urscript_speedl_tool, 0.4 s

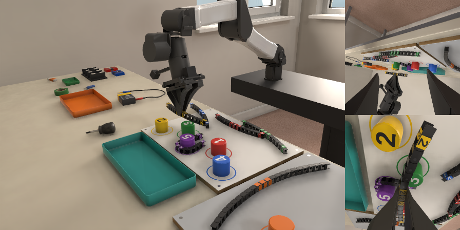R 4 319 784, 15 93 -33, 83 6 56, 10. L 442 285 653, -77 59 24, -11 25 -96, 75. Camera 392, -2 39 92, 100 6 0

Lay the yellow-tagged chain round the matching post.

speedl(in_tool([0.103, -0.062, -0.031, 0.21, -0.01, -0.13]), a=5) # right
rq_move(232) # right
speedl(in_tool([0.000, 0.000, 0.000, 0.00, 0.00, 0.00]), a=5) # left
rq_move(0) # left
